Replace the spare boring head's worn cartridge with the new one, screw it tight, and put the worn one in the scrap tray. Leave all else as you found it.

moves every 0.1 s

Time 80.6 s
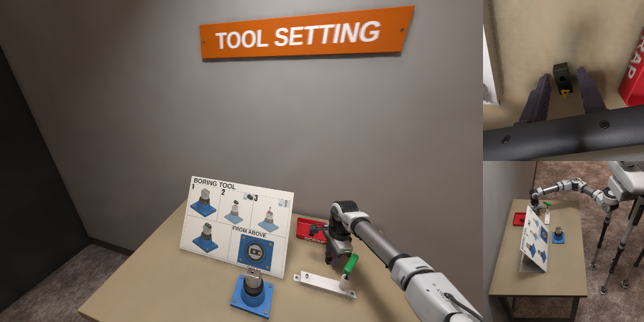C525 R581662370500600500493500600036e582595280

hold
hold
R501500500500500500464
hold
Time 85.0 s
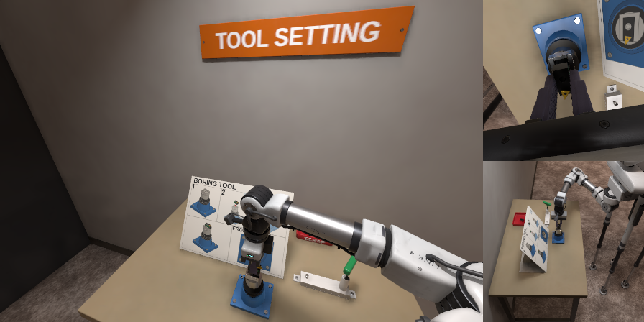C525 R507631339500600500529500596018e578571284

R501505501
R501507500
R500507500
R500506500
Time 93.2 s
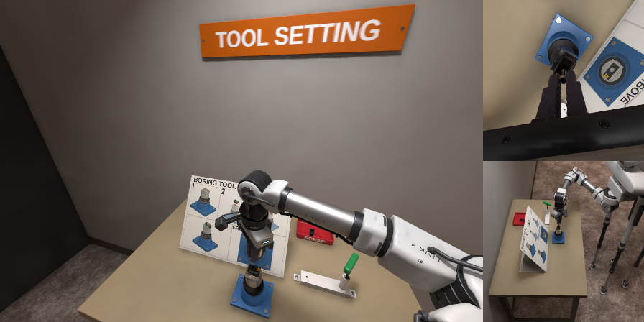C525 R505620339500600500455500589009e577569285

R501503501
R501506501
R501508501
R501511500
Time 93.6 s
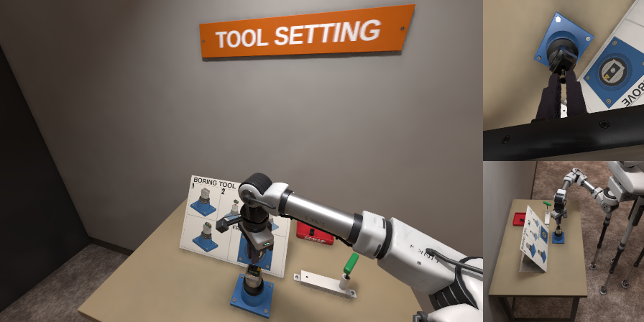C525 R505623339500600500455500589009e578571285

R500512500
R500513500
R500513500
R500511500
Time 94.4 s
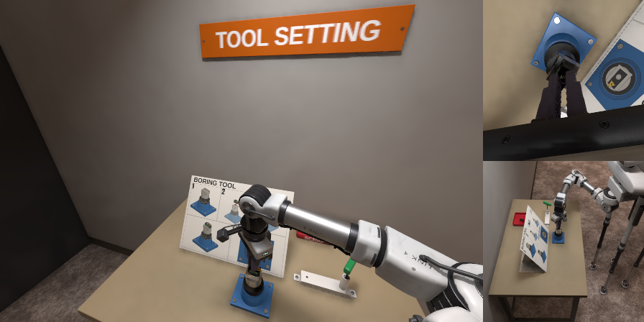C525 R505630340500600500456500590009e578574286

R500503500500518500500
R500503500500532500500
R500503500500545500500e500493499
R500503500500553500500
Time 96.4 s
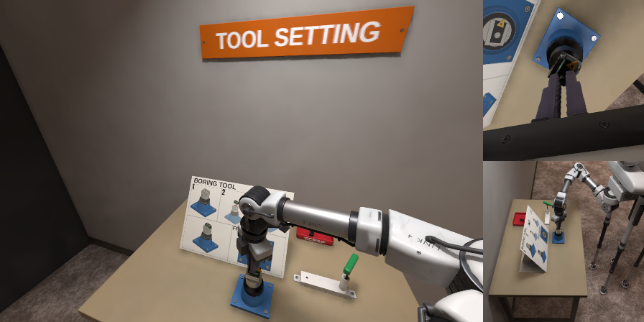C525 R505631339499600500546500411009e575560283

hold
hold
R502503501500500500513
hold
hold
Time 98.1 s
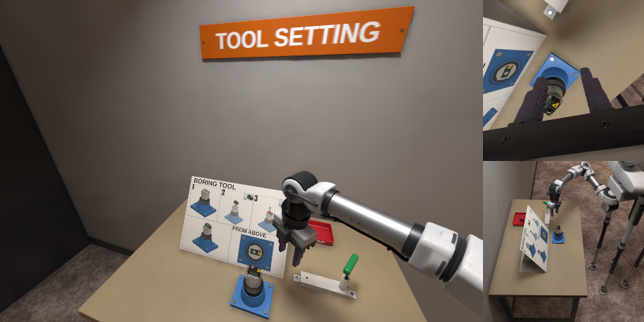C525 R534621341499600500555500416044e583564265

R556500501500494499500e508512477
R556501501500494499500
R555501502500494500500
R554500502500494500500
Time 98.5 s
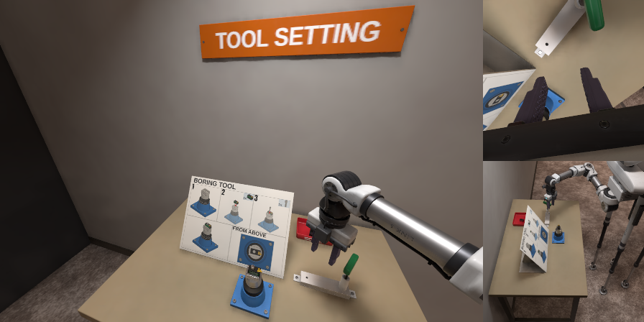C525 R558621342499600500562500422044e586568256

R550500502500495499500
R544500501500496499500
R532502501500496499500
R521504501
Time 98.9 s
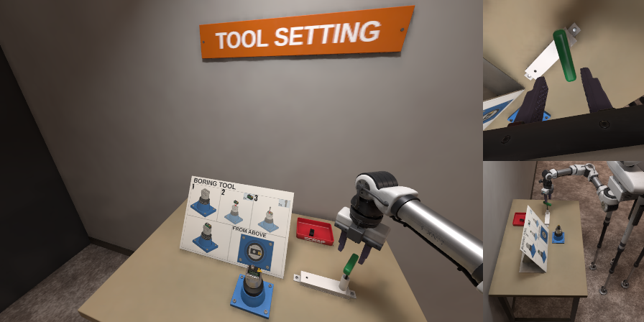C525 R576621343499600500567500426044e587570253

R510507500
R503508500
R500507500
R500505500
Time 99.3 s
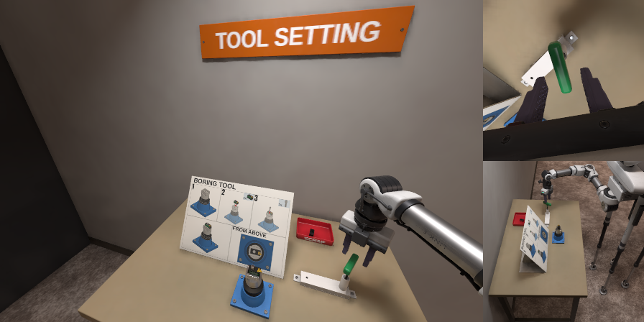C525 R579624343500600500568500426044e587572253

R500503500
hold
hold
R500501500
hold
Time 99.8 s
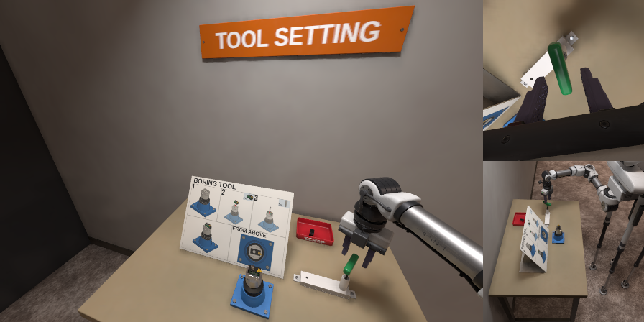C525 R579625343500600500568500426044e588572253

hold
hold
R499501501500499500500
R498504501500498500500
R498511501
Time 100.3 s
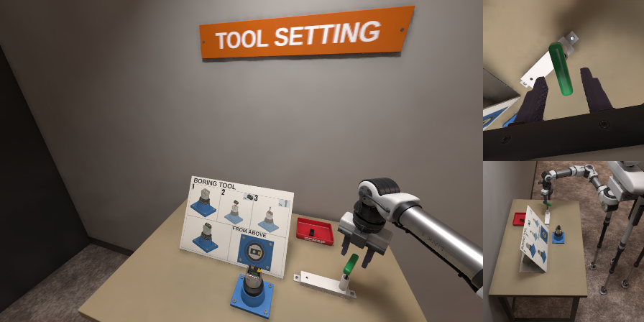C525 R579626343500600500569500427044e588573253

R498518501
R499525501
R500530500
R500529500
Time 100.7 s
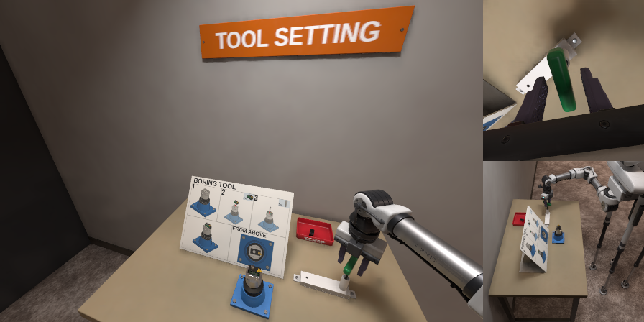C525 R578636343500600500569500428044e588578254

R500524500
R500516500
R500510500
R500505500
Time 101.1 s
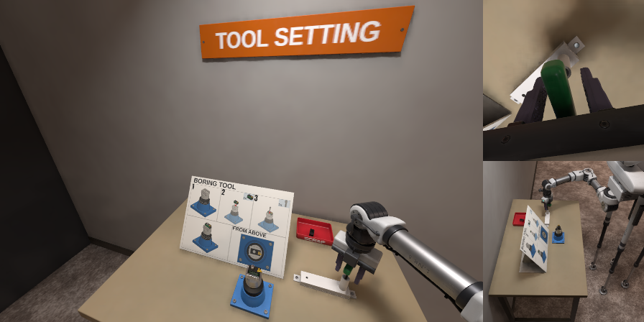C525 R578644343500600500569500428044e589581254

hold
hold
R500499500500499500460
R500499500500499500460
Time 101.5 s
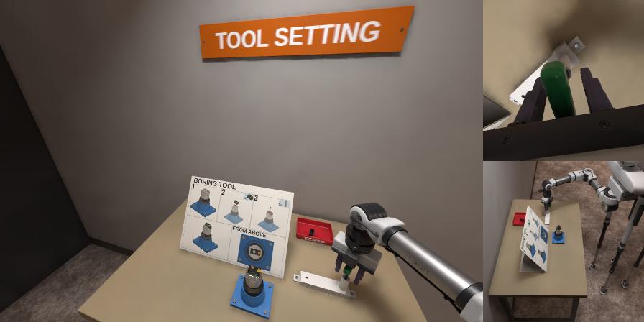C525 R578644343500600500569500428044e589581254

R500500500500500500460
hold
hold
R500500500500500500471
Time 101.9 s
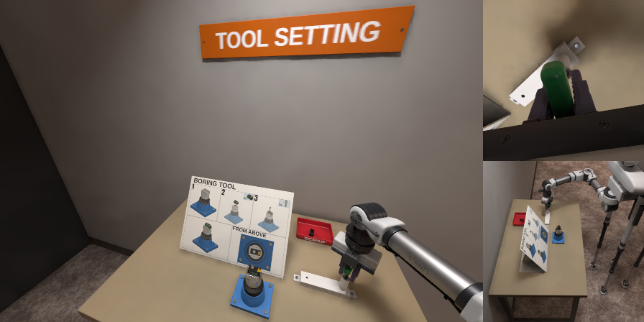C525 R578644343500600500569500428018e589581254

hold
hold
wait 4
R500493500
R500485500
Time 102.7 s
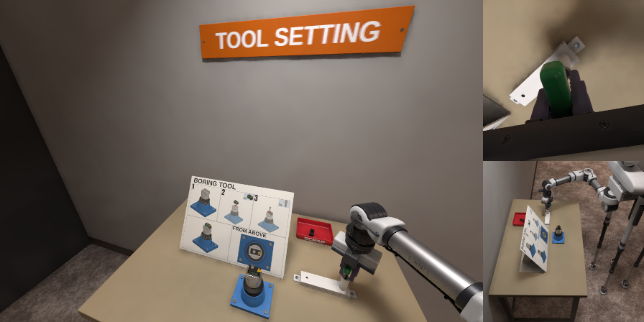C525 R578643343500600500569500428017e589581254

R500472500e499490499
R500461500
R500454500
R499452500500498500500
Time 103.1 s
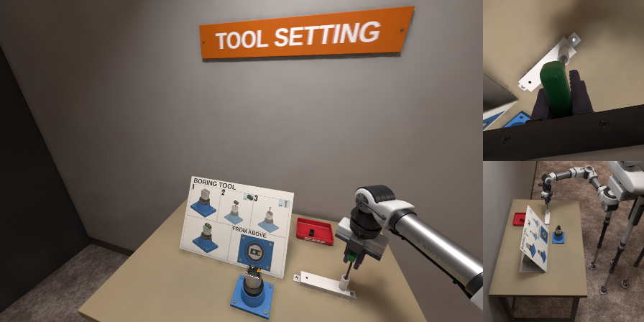C525 R578628343500600500569500428017e588574254

R495451500500492500500
R489452500500483500500
R482456500500471500500
R476462500499461500500
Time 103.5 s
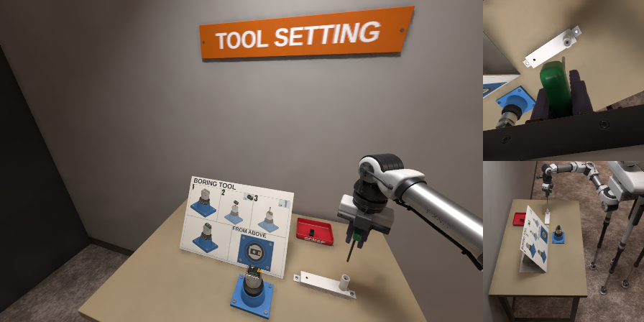C525 R574608343500600500586500448017e586565255

R471474499499453500500
R469486499500448500500e497494506
R467495499500447501500e498497506
R467499499499447500500e500504509
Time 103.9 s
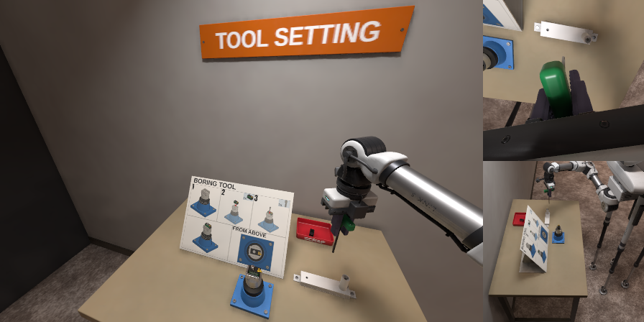C525 R561600343500600500598500521017e584563258

R468500499500446500500e498498508
R468501499500446500500e497496508
R468500499500447500500e499505513
R468500500499447500500e497498512
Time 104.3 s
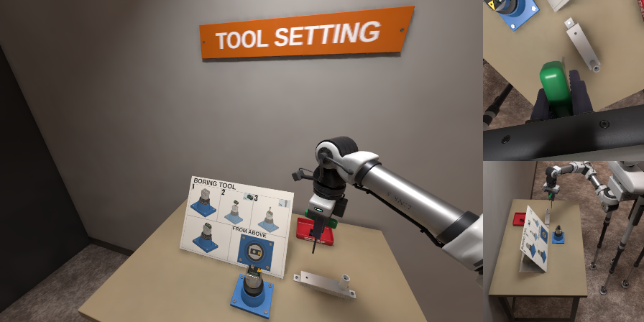C525 R547600342501600500552499585017e584563263

R468500500499447500500e496496513
R468500499500447500500e498505516
R468500499500446501500e496500514
R468500499499446500500e495499516
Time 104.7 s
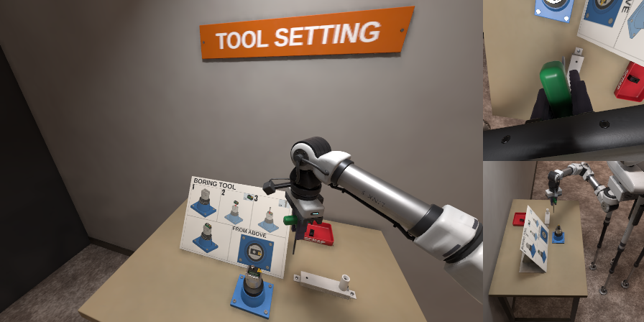C525 R533600341500600500474500597017e582563269

R467499499500447500500e495502519
R467500499500447500500e493497517
R468500499500447500500e493500519
R468500499500447500500e492500520
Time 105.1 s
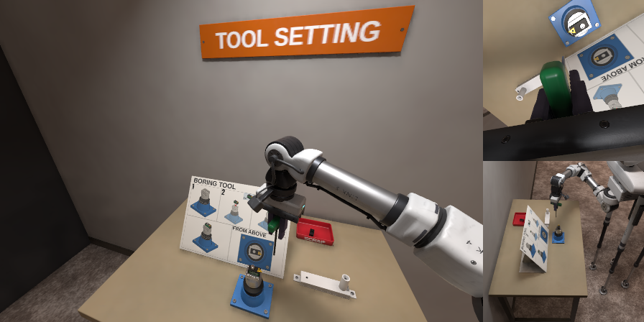C525 R519600341501600500413500548017e579562277

R470500499500450500500e491497518
R473500499500455500500e491501519
R479501499500464500500e494508518
R485503500500475500500e496508514
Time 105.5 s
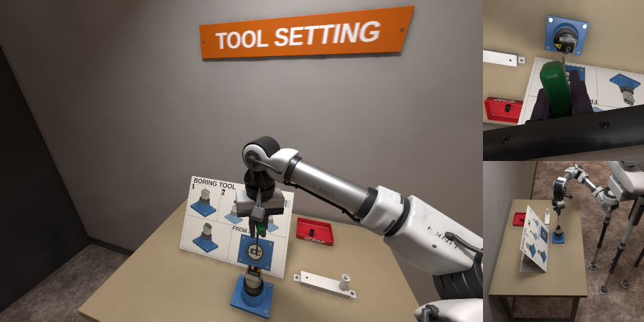C525 R507600340500600501401500484017e575563285

R492506500499487500500
R498508500
R500508500500499500500
R500505500
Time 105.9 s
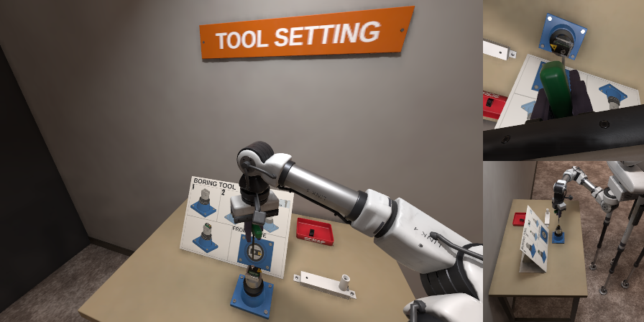C525 R505603340500600500404500472017e575566287

R500503500
R500502500
hold
hold
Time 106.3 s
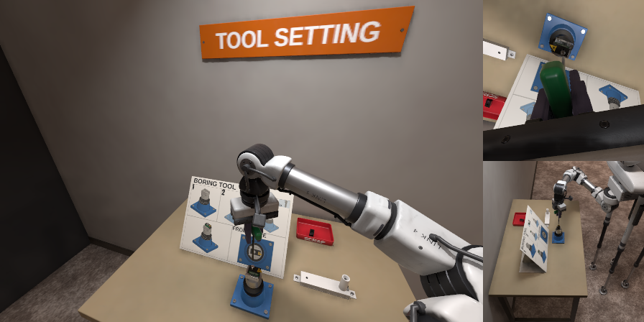C525 R505604340500600500404500472017e575566287

hold
R500502500
R501504500
R501507500
R500510499
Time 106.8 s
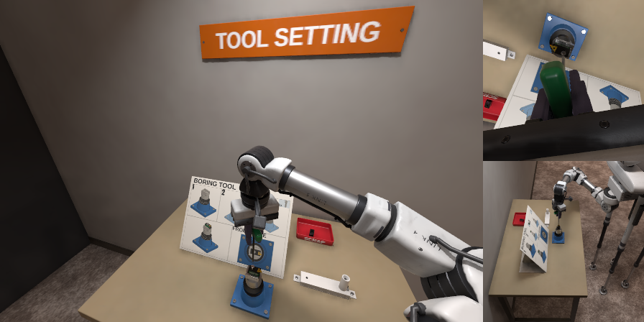C525 R505606340500600500404500472017e576567287

R500513499
R500513500
R500511500
R500507500500502500500
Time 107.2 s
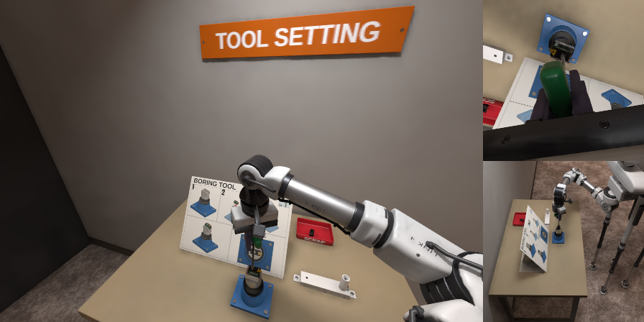C525 R505612340500600500404500472017e576570287

R500503500500511500500
R501502501500522500500
R501502500500536500500
R501502500501549500500
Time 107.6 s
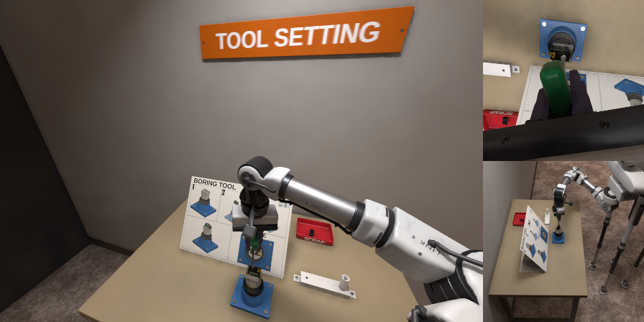C525 R505612340500600500400500503017e576567286

R501502500501555500500e497477490
R501502500500558500500
R501502500500559500500e499491495
R500502500500559500500
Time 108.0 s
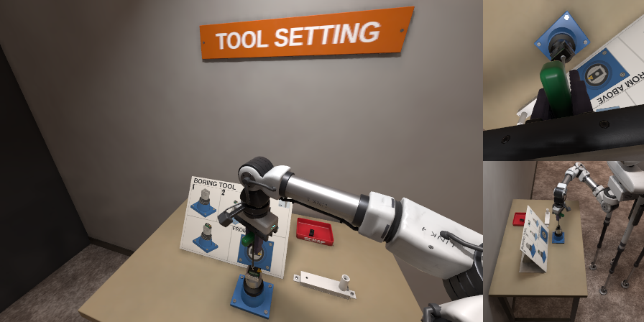C525 R506612340500600500436500577017e575559283

R500502500500558500500e500500500
R500502499500558500500e502503500
R500502499501559500500e502504500
R499502499501559501500e500499498
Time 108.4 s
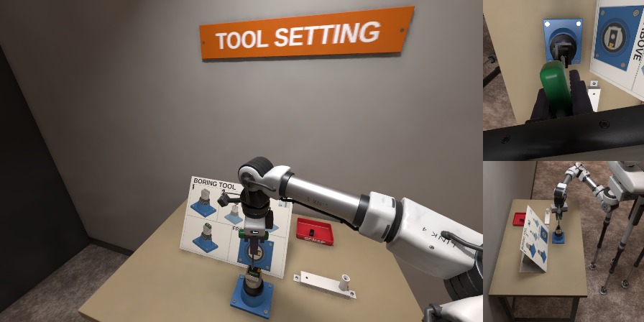C525 R506612339500600500518500598017e575559282

R499502500500559501500e500500499
R499502500500558501500e500504502
R499502500500558500500e500501501
R499502500500559500500e500500500
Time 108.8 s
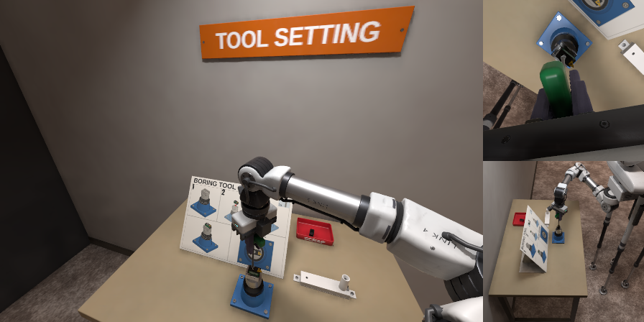C525 R505612339500600500587500549017e575559282

R499502501500559501500e500498499
R499502501500559501500e501503501
R499502501500559500500e500501501
R499502501500558500500e500503502
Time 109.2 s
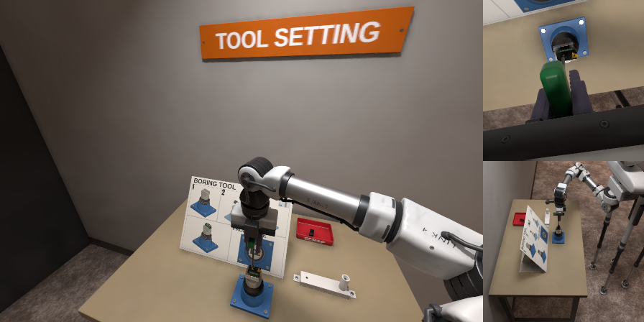C525 R505612339500600500593500464017e575559282

R499502501500558500500e500499500
R499502502501558500500e500501501
R499502502501555500500e500500500
R500502502500549501500e501505502
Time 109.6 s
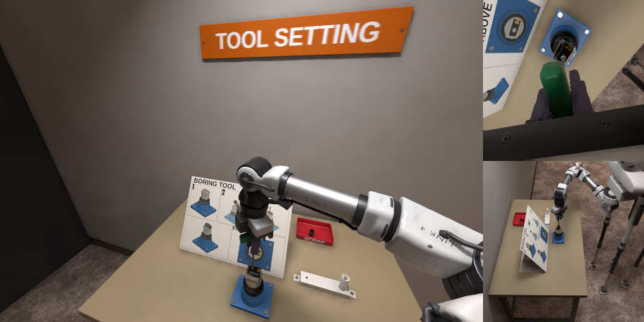C525 R505612339500600500535500406017e575558283

R500502501500536501500
R500502501501523500500e500499499
R500502501501511500500
hold
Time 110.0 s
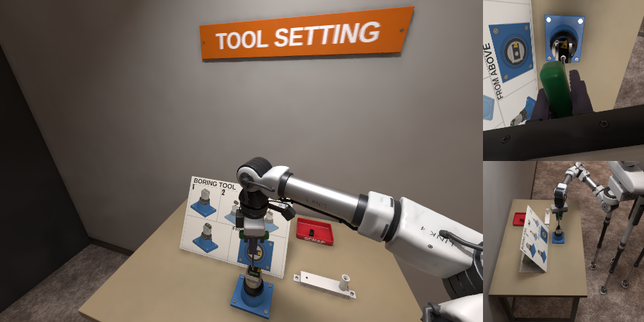C525 R505612340500600500498500400017e575559283

R500502501
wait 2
R500500501
R500497501
R500495501500499500500
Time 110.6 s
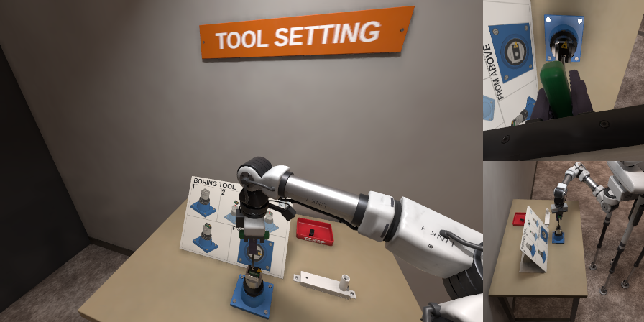C525 R505612339500600500498500400017e575558282

R500493501501497500500
R500496500501489500500
R500499499500479500500
R500500499499467500500
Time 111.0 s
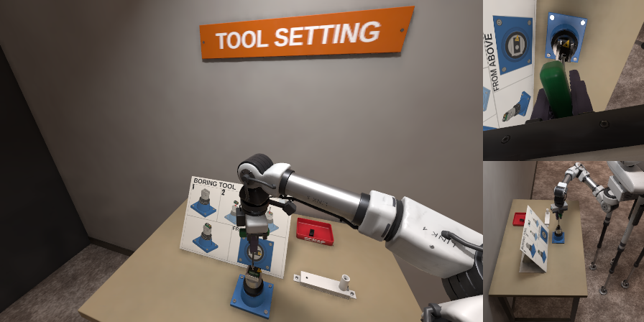C525 R505610340500600500514501401017e575560283

R500500499500456499500
R500500499500449500500
R500500499500446500500e502514505
R500500500500444499500e501507503
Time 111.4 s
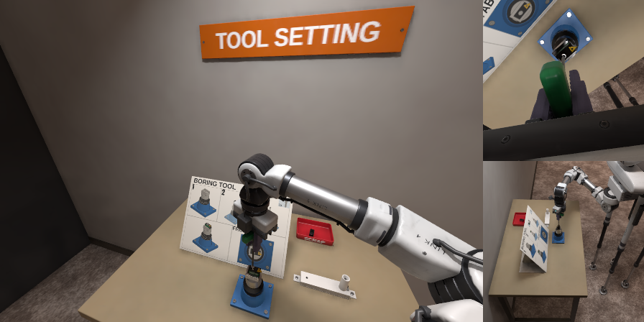C525 R505610339499600500577500436017e576567285

R500500500500443499500e500499500
R501500500500444500500e500499499
R501500500500444500500e501499498
R501500500500443500500e501502500
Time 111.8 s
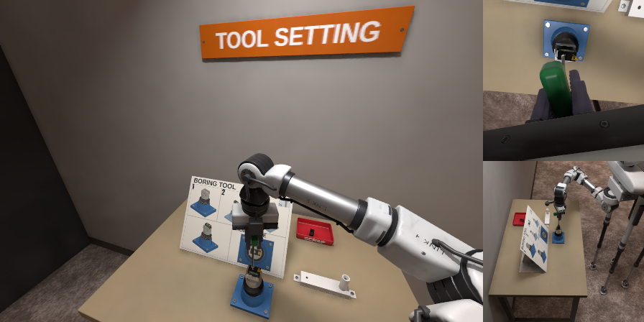C525 R505610339500600500599500516017e576567285

R501500500500443500500e500499499
R501500500500444500500e500501500
R501499500500444500500e500500500
R500499501500443500500e500501501
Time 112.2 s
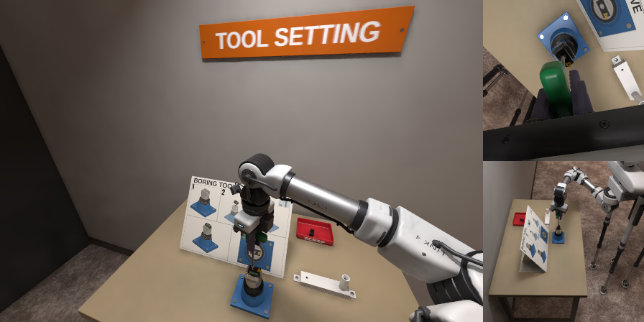C525 R505610339500600500553500585017e576567285

R500500501500443500500e500498499
R500500501500443500500e500500500
R500500500500444500500e500500500
R500500500500444500500e500502501
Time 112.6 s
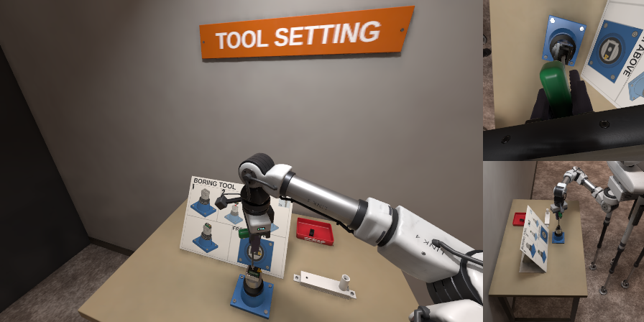C525 R505610340500600500471500596017e576567286

R500500501500443499500e499498501
R499500501500443500500e499499501
R499500501500443500500e500503502
R500500500500444500500e500502501
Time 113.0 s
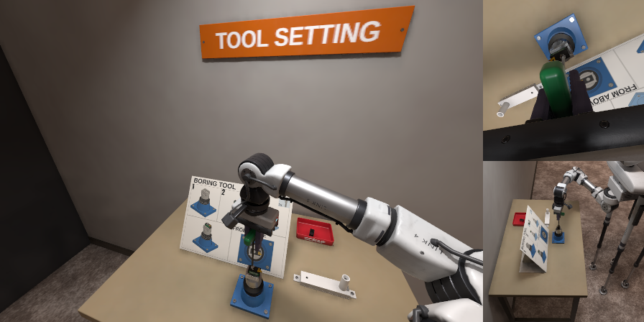C525 R505610340500600500409500541017e576568286

R500500500500445500500e500502501
R499500500500449500500e500497499
R499500500500456500500
R500500500500467499500e500505503
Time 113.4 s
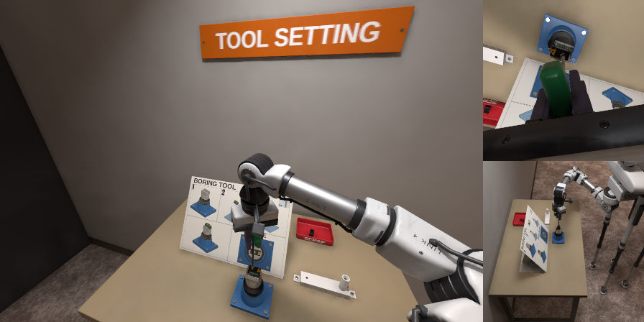C525 R505610340500600500406500467017e576568287

R500501500500478500500
R500501500500489500500
R500500500500496500500
hold
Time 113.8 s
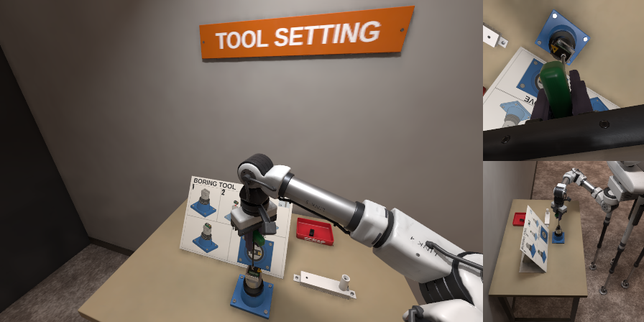C525 R505610340500600500415500448017e576570287

hold
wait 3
R500502500
R500503500
R500504500
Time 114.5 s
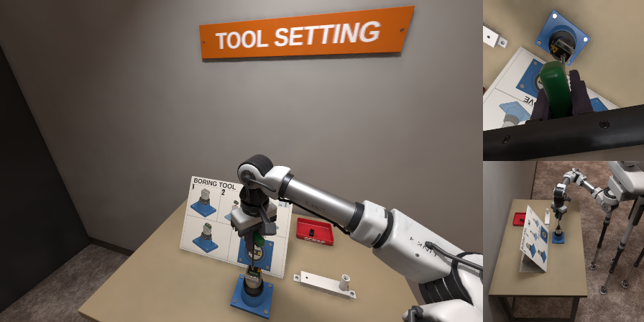C525 R505611340500600500415500448017e576570287

R500505500
R500504500501505500500
R500502500501512500500
R500502500500525500500
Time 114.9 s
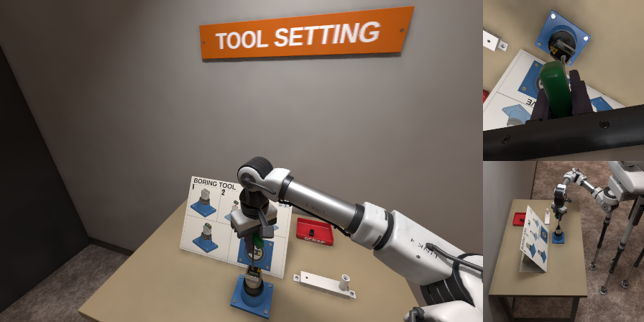C525 R505612340500600501411500455017e576570287

R500502501500538500500
R501502500500549501500e498480491
R501502500500556501500
R501502500500558500500
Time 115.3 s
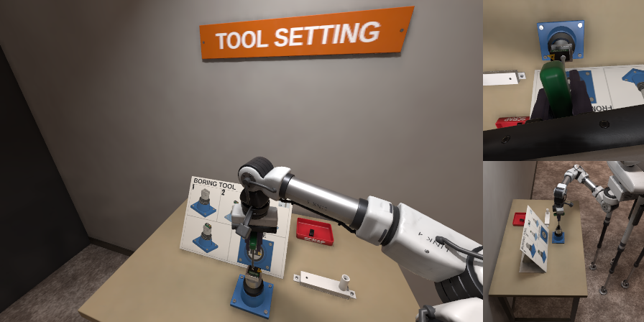C525 R505612340500600500402500522017e576562284

R500502500500558500500e498490496
R500502500500559500500e499494497
R500502500500559501500e501501499
R500502499500559501500e501501499
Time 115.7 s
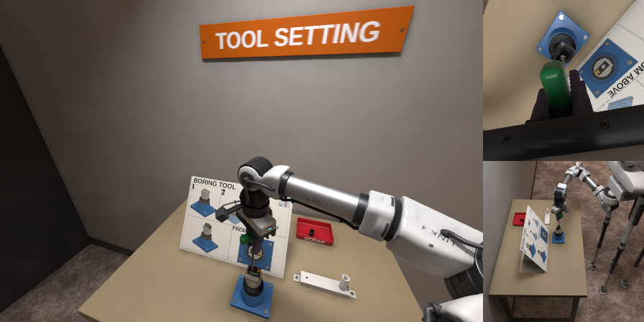C525 R506612340500600500454500589017e575559282

R500502499500558501500e501503500
R500502499500558500500e500499499
R499502499500559500500e500501500
R499502499500559501500e501503500
